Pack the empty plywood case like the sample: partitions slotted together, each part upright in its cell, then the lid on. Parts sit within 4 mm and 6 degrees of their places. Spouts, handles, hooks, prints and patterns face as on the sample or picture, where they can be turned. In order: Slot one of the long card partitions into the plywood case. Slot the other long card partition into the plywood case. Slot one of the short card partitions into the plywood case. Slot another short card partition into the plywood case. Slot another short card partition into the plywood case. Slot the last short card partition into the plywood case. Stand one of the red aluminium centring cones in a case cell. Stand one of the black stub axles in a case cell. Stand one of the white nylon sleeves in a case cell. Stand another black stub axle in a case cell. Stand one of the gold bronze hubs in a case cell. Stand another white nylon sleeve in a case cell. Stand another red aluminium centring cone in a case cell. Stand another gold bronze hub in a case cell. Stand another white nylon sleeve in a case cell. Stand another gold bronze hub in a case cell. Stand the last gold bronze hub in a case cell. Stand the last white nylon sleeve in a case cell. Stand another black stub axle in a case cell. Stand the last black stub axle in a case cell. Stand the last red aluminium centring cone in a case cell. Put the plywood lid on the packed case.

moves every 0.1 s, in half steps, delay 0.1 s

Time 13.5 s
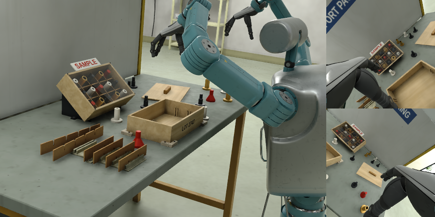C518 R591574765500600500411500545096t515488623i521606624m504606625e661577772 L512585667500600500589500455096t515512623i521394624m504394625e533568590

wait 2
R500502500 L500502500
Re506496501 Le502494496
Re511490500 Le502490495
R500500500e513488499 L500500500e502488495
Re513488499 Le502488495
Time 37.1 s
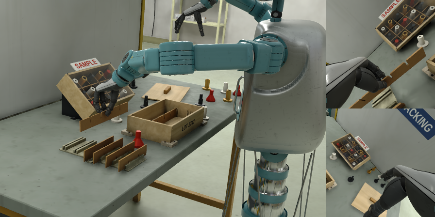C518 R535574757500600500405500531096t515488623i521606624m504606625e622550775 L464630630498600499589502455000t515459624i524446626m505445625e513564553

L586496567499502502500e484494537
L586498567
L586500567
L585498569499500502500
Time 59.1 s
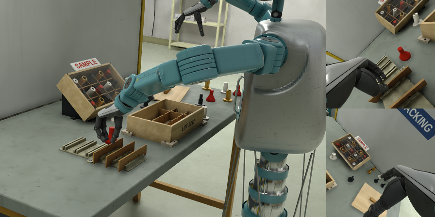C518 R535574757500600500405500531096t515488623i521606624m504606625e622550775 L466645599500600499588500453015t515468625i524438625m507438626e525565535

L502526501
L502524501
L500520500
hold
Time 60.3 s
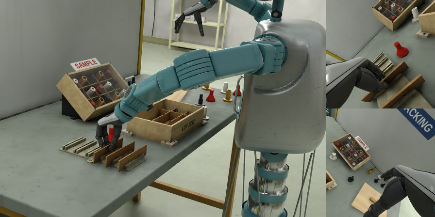C518 R535574757500600500405500531096t515488623i521606624m504606625e622550775 L466651599500600500588500453001t515462625i524446626m507446627e525567536

Lt501489495i498504497m499505496
Lt502481492i498507496m499508495
Lt502480492i498509497m499509495
hold
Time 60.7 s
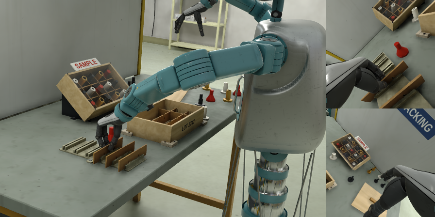C518 R535574757500600500405500531096t515488623i521606624m504606625e622550775 L466651599500600500589500453000t515460624i524446625m507446625e525567536

Li498509496m499510495
hold
hold
L500492500
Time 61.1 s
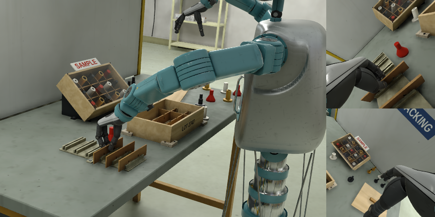C518 R535574757500600500405500531096t515488623i521606624m504606625e622550775 L466651599500600500589500453000t515460624i524447625m507446625e525567536

L501482503
L502468505500502500500
L506456511500506500500
L518446528500516500500e505470494
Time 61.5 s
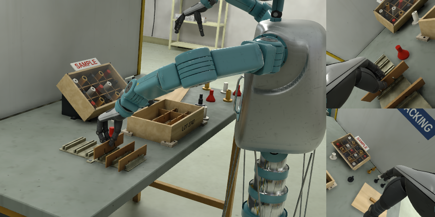C518 R535574757500600500405500531096t515488623i521606624m504606625e622550775 L467645600500600500588500452000t515460624i524447625m507446625e526565534

L529442543499524502500
L529452548499526502500
L526466545500524500500
L530476551500526500500
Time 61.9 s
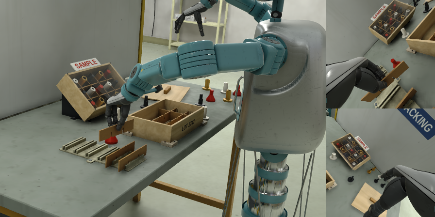C518 R535574757500600500405500531096t515488623i521606624m504606625e622550775 L473635610498600500577501437000t515460624i524447625m507446625e525560535

L535482559499530502500
L539484565499534502500
L542484567499536502500e478484530
L542486567501536503500e476482533
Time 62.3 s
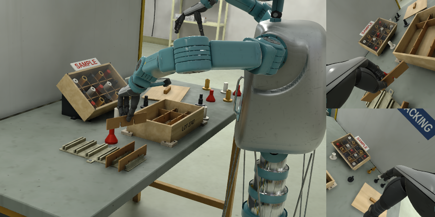C518 R535574757500600500405500531096t515488623i521606624m504606625e622550775 L481631623497600500559502420000t515460624i524447625m507446625e521557540

L542490567502536501500
L541496566500536500500
L540496568499536502500
L542498567501536503500
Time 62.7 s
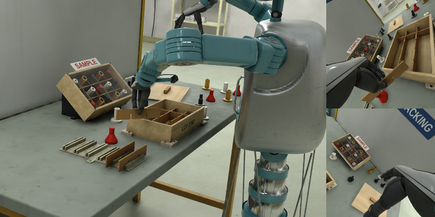C518 R535574757500600500405500531096t515488623i521606624m504606625e622550775 L490629638496600501535502407000t515460624i524447625m507446625e516555549

L542498567502534501500e475488552
L541498566502534501500e476490555
L540498568502536501500e477492556
L542498569502536501500e479498563
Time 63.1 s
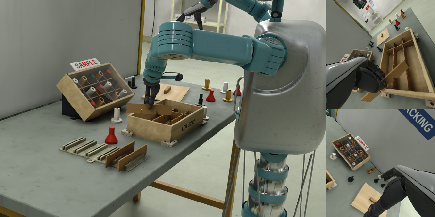C518 R535574757500600500405500531096t515488623i521606624m504606625e622551775 L500629652495600503509503401000t515460624i524447625m507446625e510553561

L541498566501536503500e481504562
L542498567503536503500e484508561
L542500567502536501500e486516557
L541498566502536501500e488524562
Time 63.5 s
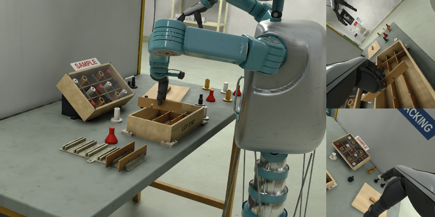C518 R535574757500600500405500531096t515488623i521606624m504606625e622550775 L509628667495600505482504402000t515460624i524447625m507446625e507555575

L541500566502536501500e491522559
L537498560504532502500e494522557
L533500554504528502500e497526551
L524504539502522501500
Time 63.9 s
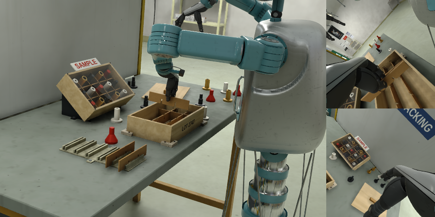C518 R535574757500600500405500531096t515488623i521606624m504606625e622550775 L517628680495600508459505409000t515460624i524447625m507446625e506560588

L517504525500514500500
L508502512
L503500503502502501500
hold
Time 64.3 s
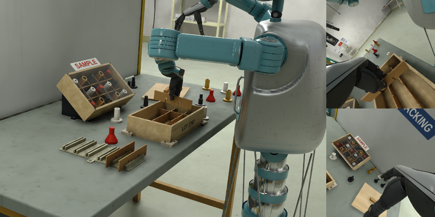C518 R535574757500600500405500531096t515488623i521606624m504606625e622550775 L520629684496600509453506412000t515460624i524447625m507446625e506562591

hold
L496506498498498504500
L495510498498498505500
L496510498
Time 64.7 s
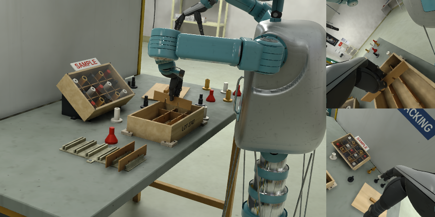C518 R535574757500600500405500531096t515488623i521606624m504606625e622550775 L519630684493599508453504412000t515460624i524447625m507446625e506561592

L501512498499500502500
L500516500
L500516500
L500516500
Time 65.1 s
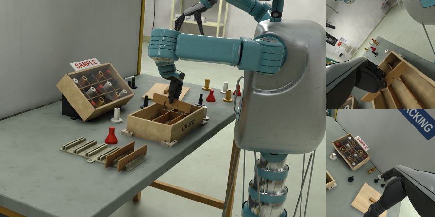C518 R535574757500600500405500531096t515488623i521606624m504606625e622550775 L519633684493599508453503412000t515460624i524447625m507446625e506563592

L503516499
L503516499
L501518498
L497520501497500497500
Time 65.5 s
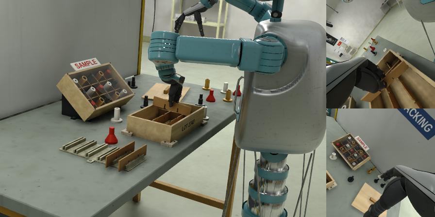C518 R535574757500600500405500531096t515488623i521606624m504606625e622550775 L519637683493599508453503412000t515460624i524447625m507446625e506565592

L495520502495500491500
L495520502494500489500
L497518503497500492500
L499518502
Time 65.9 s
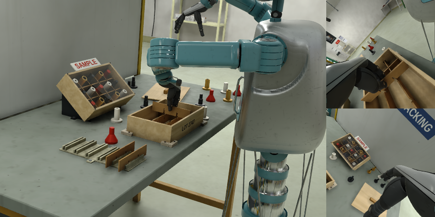C518 R535574757500600500405500531096t515488623i521606624m504606625e622550775 L518641684499600504453503412000t515460624i524447625m507446625e506571594

L500518500
L498518499e501506507
L500518500e501504507
L500518500
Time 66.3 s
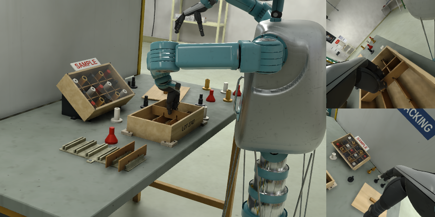C518 R535574757500600500405500531096t515488623i521606624m504606625e622550775 L518644684499600505454504412000t515460624i524447625m507446625e506572595

L500516500498500499500
L500518500
L500518500
L500518500
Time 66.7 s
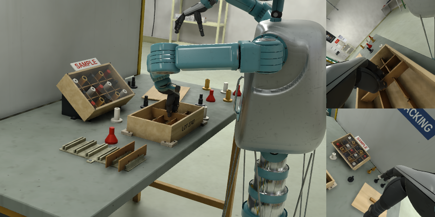C518 R535574757500600500405500531096t515488623i521606624m504606625e622550775 L518647684500600504454503411000t515460624i524447625m507447625e507574595

L500520500
L500518500
L498516499
L498512499
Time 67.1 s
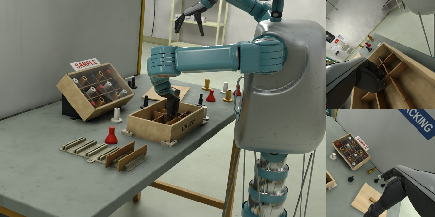C518 R535574757500600500405500531096t515488623i521606624m504606625e622550775 L518651684500600504453503412000t515460624i524447625m507447625e507577596

L500508500
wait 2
L498508499t501490497i499504499m499505498
Lt500499500i500500501m500501500
Lt500501500i500499500m500499500
Lt500501500i500498500m500498500
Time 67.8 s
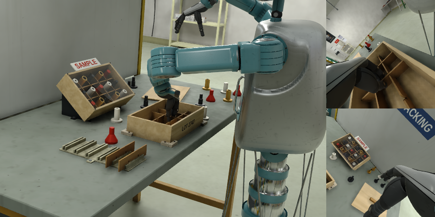C518 R535574756500600500405500531096t515488623i521606624m504606625e622550775 L518651684499600504454503412000t516461625i525446626m507446626e507577596

Lt500502500i500497500m500498500
Lt500503500i500497500m500497500
Lt500506500i500494500m500493500
Li500496500
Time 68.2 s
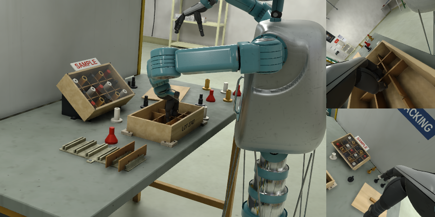C518 R535574757500600500405500531096t515488623i521606624m504606625e622550775 L518652684499600504454503412006t515464625i524442625m507443625e507577596

L502500501m500496500
Li499499500m500499500
hold
hold
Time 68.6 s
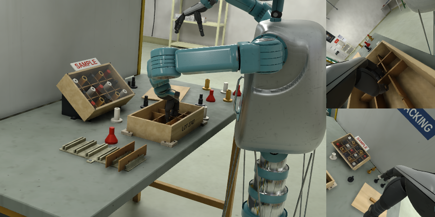C518 R535574757500600500405500531096t515488623i521606624m504606625e622550775 L518652684500600504454503412015t515468625i524439625m507438625e507577596

hold
L500482500
L501466498
L497458492500498500500
L492458483500496500500e494464480
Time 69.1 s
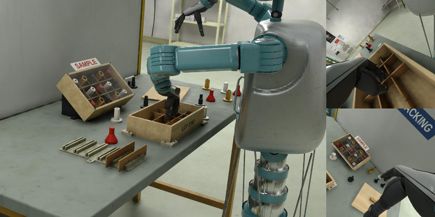C518 R535574757500600500405500531096t515488623i521606624m504606625e622550775 L518646683499600504454503411015t515468625i524439625m507438625e506574594

L488464473500488500500
L483474464500478500500
L475482447498470499500
L468486433499466497500
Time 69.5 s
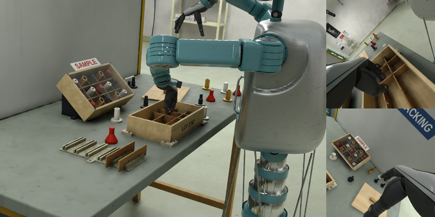C518 R535574757500600500405500531096t515488623i521606624m504606625e622550775 L514640675499600503468503405015t515468625i524439625m507438625e505565585

L467486426501464498500e506454433
L469486427498464499500
L469486427498464499500
L469486427498464499500
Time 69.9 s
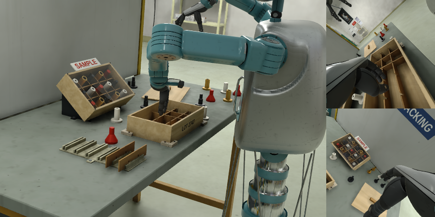C518 R535574757500600500405500531096t515488623i521606624m504606625e622550775 L507637659499600503494503400015t515468625i524439625m507438625e507556570

L467486426498464499500
L467488426498464499500
L466494428498464499500
L466498428498462499500
